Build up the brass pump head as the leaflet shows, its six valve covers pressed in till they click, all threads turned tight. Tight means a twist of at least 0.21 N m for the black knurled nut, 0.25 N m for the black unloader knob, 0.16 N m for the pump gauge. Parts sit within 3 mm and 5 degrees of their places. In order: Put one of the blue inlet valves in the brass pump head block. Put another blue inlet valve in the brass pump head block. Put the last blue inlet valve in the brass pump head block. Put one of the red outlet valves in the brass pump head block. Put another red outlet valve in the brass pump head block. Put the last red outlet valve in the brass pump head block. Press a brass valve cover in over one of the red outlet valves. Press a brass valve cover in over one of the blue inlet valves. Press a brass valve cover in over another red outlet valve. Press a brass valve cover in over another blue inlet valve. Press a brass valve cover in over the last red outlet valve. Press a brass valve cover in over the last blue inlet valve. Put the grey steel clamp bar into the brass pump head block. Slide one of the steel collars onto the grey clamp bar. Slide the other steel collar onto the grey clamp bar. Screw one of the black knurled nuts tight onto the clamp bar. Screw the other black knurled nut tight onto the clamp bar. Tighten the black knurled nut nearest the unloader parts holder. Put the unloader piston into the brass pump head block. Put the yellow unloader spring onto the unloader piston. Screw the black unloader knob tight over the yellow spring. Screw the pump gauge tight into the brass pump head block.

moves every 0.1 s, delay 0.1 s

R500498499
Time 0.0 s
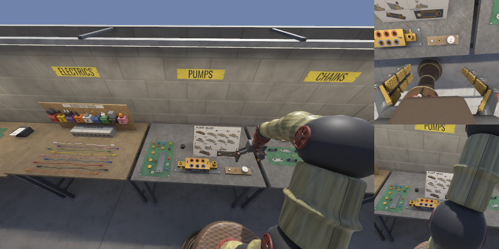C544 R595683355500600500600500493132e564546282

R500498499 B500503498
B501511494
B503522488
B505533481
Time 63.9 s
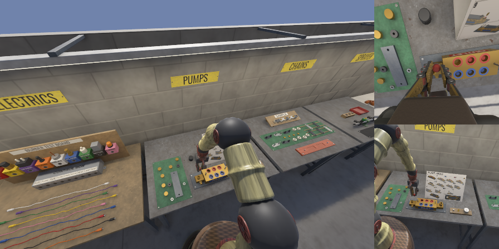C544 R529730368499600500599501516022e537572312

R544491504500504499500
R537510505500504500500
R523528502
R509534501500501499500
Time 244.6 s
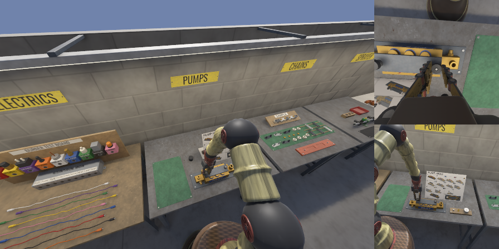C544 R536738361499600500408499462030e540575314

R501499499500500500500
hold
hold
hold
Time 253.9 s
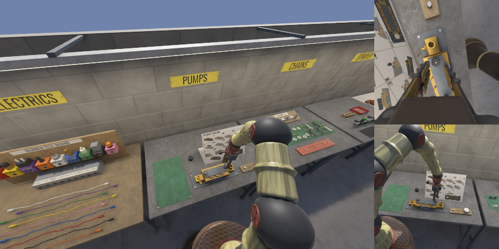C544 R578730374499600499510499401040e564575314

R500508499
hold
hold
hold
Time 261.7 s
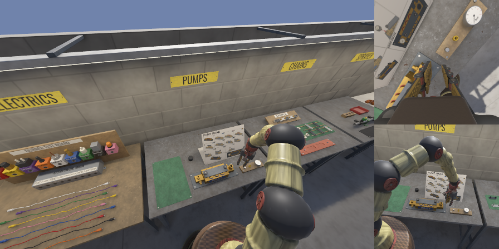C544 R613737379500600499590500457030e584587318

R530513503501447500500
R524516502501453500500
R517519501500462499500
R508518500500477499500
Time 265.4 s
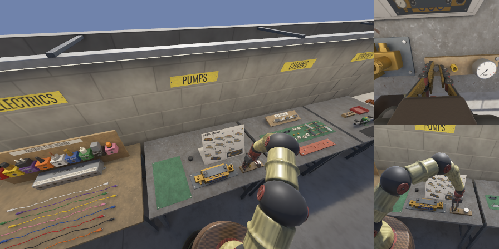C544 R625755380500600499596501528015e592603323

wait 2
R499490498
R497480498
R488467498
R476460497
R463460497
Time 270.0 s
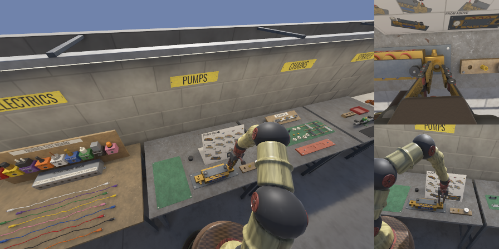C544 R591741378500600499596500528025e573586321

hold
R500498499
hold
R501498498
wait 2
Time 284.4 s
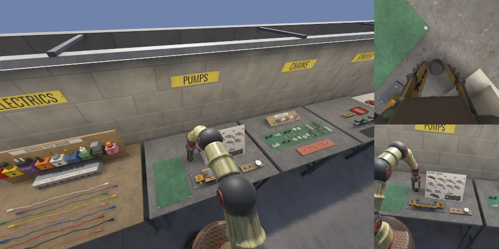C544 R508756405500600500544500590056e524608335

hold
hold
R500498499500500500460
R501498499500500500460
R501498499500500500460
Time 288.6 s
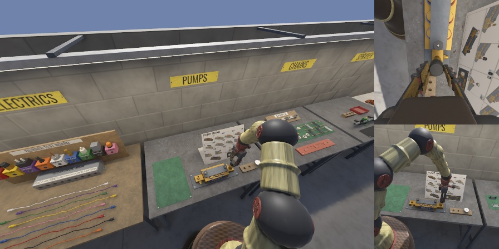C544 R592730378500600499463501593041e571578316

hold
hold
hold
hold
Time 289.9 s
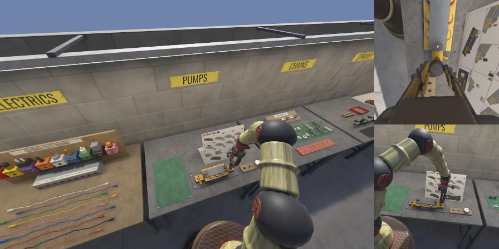C544 R591731378500600499463501593041e571579317

R500507498
R500507498
R500507499
R499507499
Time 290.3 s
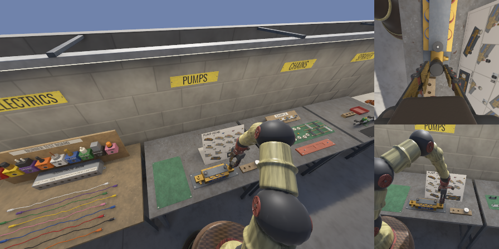C544 R592735378500600500463500593041e572581318

R499507499
R499507498
hold
hold
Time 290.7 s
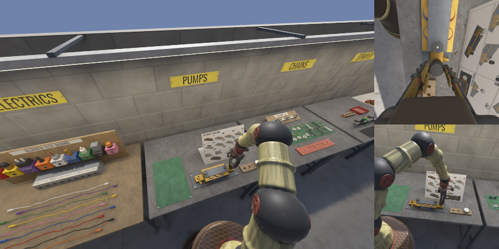C544 R591737378500600500463500593041e572583319

R500500498500524500500
R500500498500548500500
R500500498500560500500
R500500498500561500500
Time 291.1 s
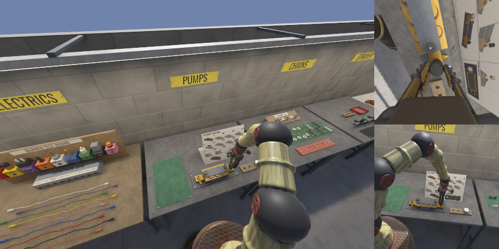C544 R592737378500600500514500599041e572583319

R499500498500561500500
R499500497500561500500
R499500497500561500500
R499500497500561500500
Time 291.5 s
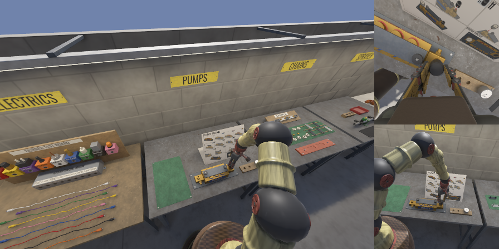C544 R592737378500600499583500555041e572583319

R499500497500561500500
R499500497500562500500
R499500497500562500500
R498500497500561500500
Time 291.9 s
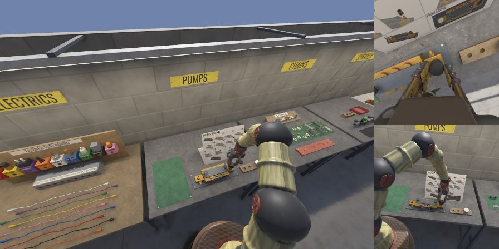C544 R592737378500600499596500474041e572583319

R498500497500561500500
R498500498500561500500
R498500498500562500500
R498500498500561500500
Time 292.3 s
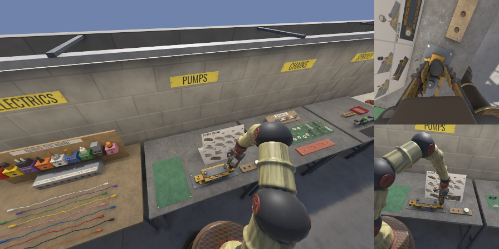C544 R591738378500600500544500410041e572583319

R498500498500561500500
R498500498500561500500
R498500498500562500500
R498500499500562500500
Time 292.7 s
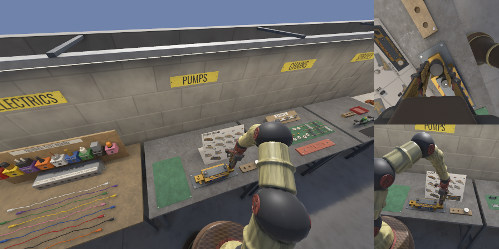C544 R591738378500600500462500408041e572583319

R498500499500561500500
R499500499500561500500
R499500499500561500500
R499500499500557500510
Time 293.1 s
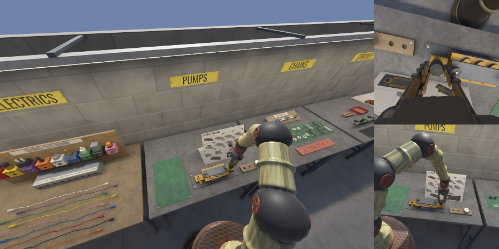C544 R591738378500600500405500468041e572583319

R499500499499538500507
hold
R499500499500503500500
hold
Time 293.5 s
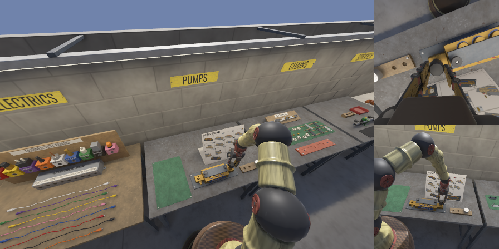C544 R591738378500600499400500501044e572584319

R499498499
hold
hold
hold
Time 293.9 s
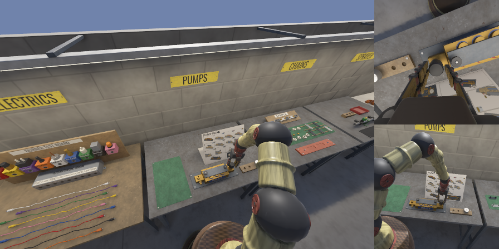C544 R591738378500600500400500501048e572584319

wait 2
R500498499500477500500
R500498499500453500500
R500498499500440500500
R499498499500439500500
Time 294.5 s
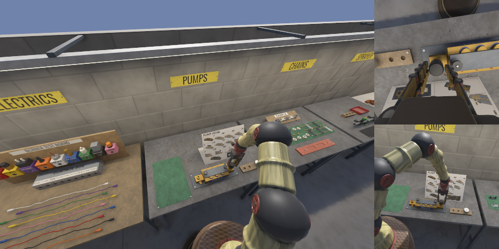C544 R591738378500600500408500460048e572584319

R499498498500438500500
R500499498500438500500
R500499499500439500500
R500498499500439500500
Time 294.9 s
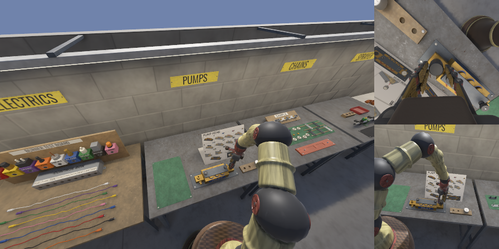C544 R591738378500600500471500404048e572584319

R500498499500439500500
R500498499500439500500
R500499499500439500500
R500498499500439500500
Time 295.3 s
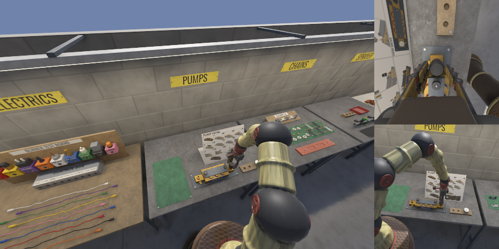C544 R591738378500600500553500415048e572583319

R499498499499439500500
R499498499499439500500
R499498499500439500500
R500498498500439500500
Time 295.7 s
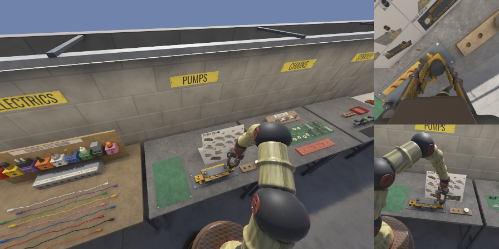C544 R591738378500600499599500485048e572584319

R500498498500439500500
R500499499500439500500
R500499499500439501500
R500498499500439500500
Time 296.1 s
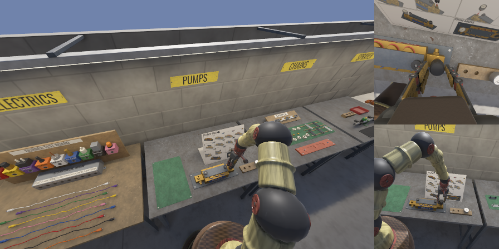C544 R591738378500600500576500565048e572584319

R500498499500439500500
R499498499500442500460
R499498499500462500460
R499498499500485500460
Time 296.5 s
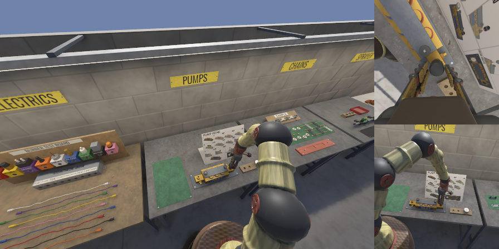C544 R591738378500600499505501600048e572583319

hold
R500499499500500500460
R500499498500500500460
R500499498500500500490
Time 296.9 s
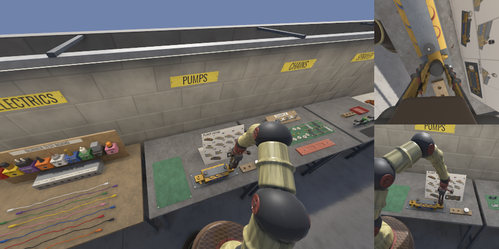C544 R591738378500600499499501600041e572583319

R500499498500500500490
R500499498500504500490
R500499498500524500500
R500499498500546500500
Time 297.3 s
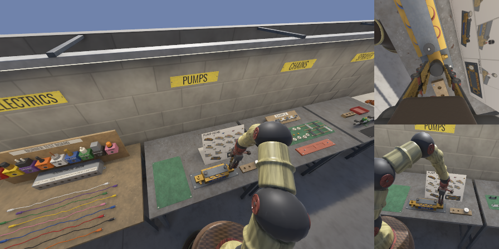C544 R591738378500600499504501600041e572583319

R500499498500559500500
R500499498500562500500
R500499498500562500500
R499499497500562500500
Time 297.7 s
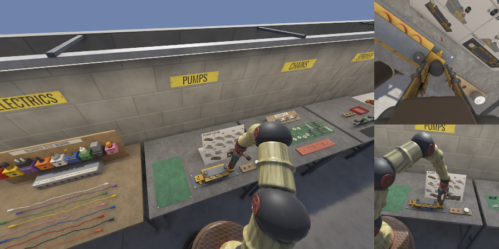C544 R591738378500600499574501567041e572583319

R499499497500562499500
R499499497500562499500
R498499497500562499500
R498499497500562499500
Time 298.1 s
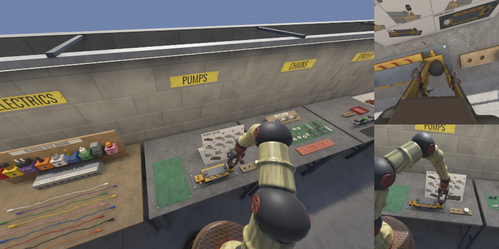C544 R591738378499600500599501487041e572583319

R498499497500562499500
R498499497500562500500
R497499498499562500500
R497499498499562500500
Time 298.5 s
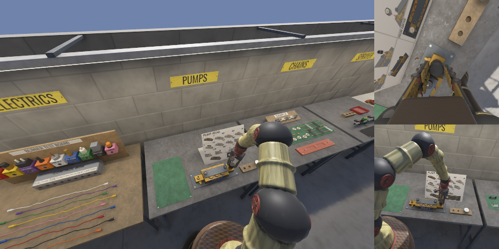C544 R592738378500600500555500416041e572583319

R497499498500562500500
R497499499500562500500
R497499499500562500500
R497499499500562500500
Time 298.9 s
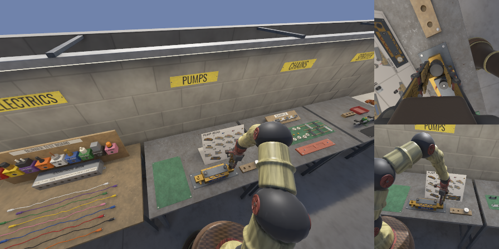C544 R591738378500600500472500404041e571584319

R497499500500562500500
R498499500500562500500
R498499500500562500500
R498498500500558500510
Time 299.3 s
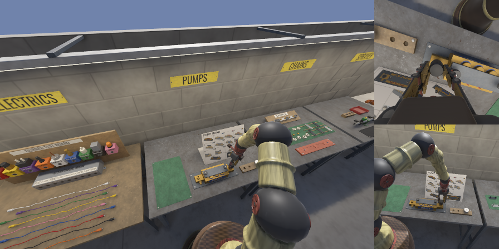C544 R591738378500600499409500458041e572584319

R498498500500538500508
hold
R499498500500503500500
hold
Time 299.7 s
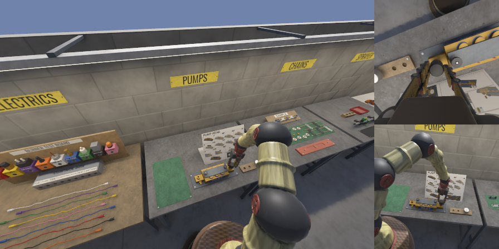C544 R591738378500600499400500501041e572584319

R499498500
hold
hold
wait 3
R500498498
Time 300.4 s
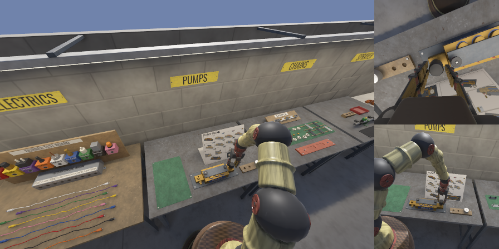C544 R591738378500600499400500502049e572584319

hold
hold
hold
R499498499500476500500
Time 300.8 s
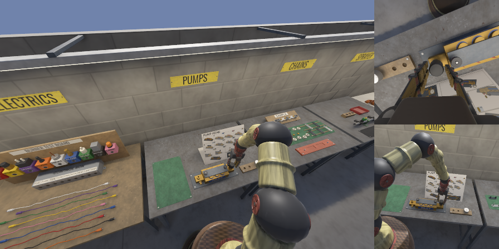C544 R591738378500600499400500502049e572584319

R499498499500452500500
R500498499500440500500
R500499499500439500500
R500499499500439501500
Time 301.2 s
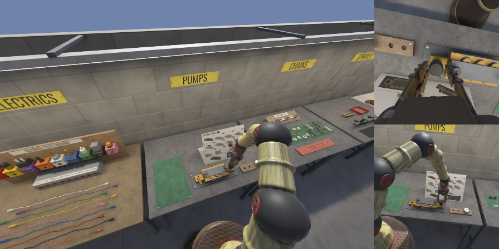C544 R591738378500600499425500434049e572584319

R500499499500439501500
R500498499500439500500
R499498499500438500500
R499498499500438500500
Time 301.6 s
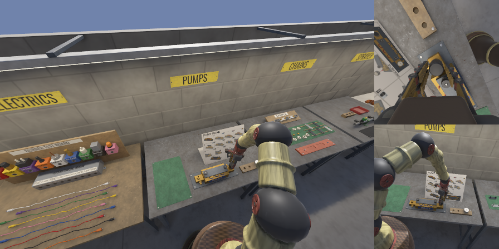C544 R591738378500600499502499400049e572584319

R500498499500439500500
R500498499500439500500
R500498499500439500500
R500499499500439500500
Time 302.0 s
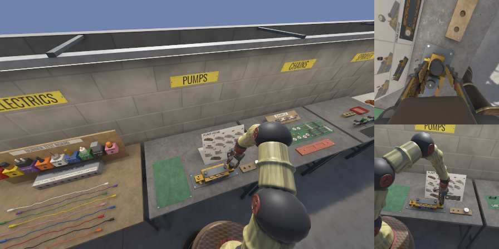C544 R591738378500600500577500436049e572583319

R500499498500439500500
R500499498500439500500
R499498499500439500500
R499498499500439500500
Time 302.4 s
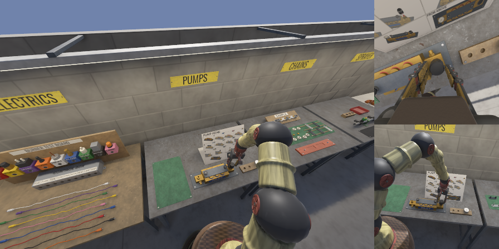C544 R591738378500600500599500516049e572583319

R499498499500438500500
R500498499500438500500
R500498499500439500500
R500499499500439500500
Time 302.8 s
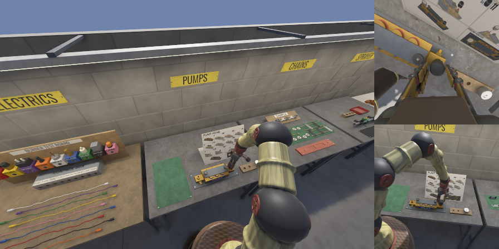C544 R591738378500600500552500586049e572583319

R500499499500443500460
R500498499500463500460
R499498499500485500460
R499498499
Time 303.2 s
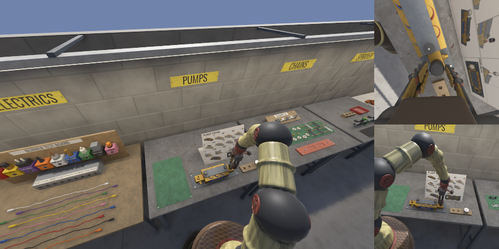C544 R591738378500600500500500600049e572584319

hold
R500498499500500500460
R500498497500500500490
R500498498500500500490
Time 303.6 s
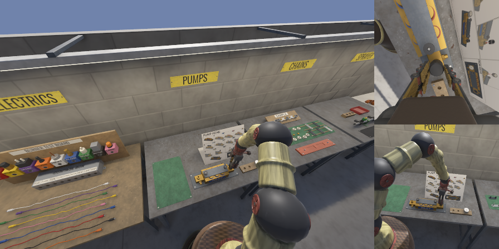C544 R591738378500600500499500600041e572583319

R500498498500500500490
hold
R500499498500504500500
R500499498500524500500
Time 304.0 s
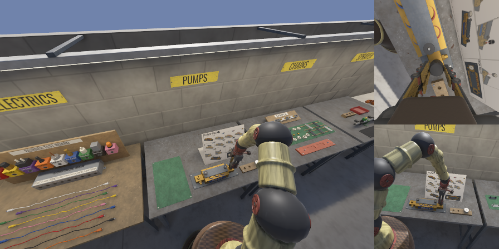C544 R591738378500600500501500600041e572583319

R500499498500546500500
R500499497500559500500
R500499497500562500500
R499499497500562500500
